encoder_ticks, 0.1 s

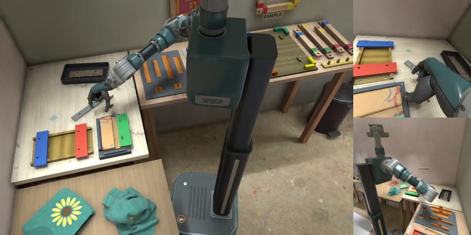R joints 32 49 -62 112 16 -54 88, 513 -91 80, 11 38 -92, 98 -21 3, 37, tips 15 11 125, 15 83 125, 6 43 74, -9 40 66, -21 39 60. Torso joints 836. Base. Camera 60 687 1005, 9 -63 -77, -99 -12 -1
2411,2604,1340,3326,2225,1433,3051,37,15,11,125,15,83,125,6,43,74,-9,40,66,-21,39,60,836,0,0,2048

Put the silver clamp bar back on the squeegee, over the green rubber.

2417,2558,1373,3255,2201,1377,3100,38,15,11,125,15,83,125,6,43,74,-9,40,67,-21,39,60,836,0,0,2048
